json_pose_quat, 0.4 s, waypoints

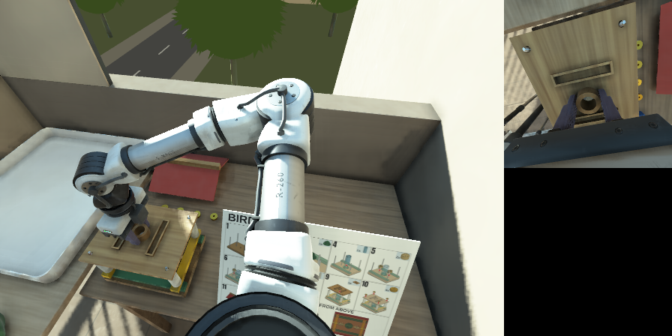R 513 318 172, 0 1 -100, 99 -10 0, 39. Base. Camera 249 7 718, 68 6 -73, 9 -100 0
{"arm": {"position": [0.513, 0.318, 0.172], "rotation": [0.001, -0.742, -0.671, -0.003], "gripper": 0.039}, "base": [0.000, 0.000, 0.000]}

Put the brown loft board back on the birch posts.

{"arm": {"position": [0.513, 0.318, 0.171], "gripper": 0.058}}
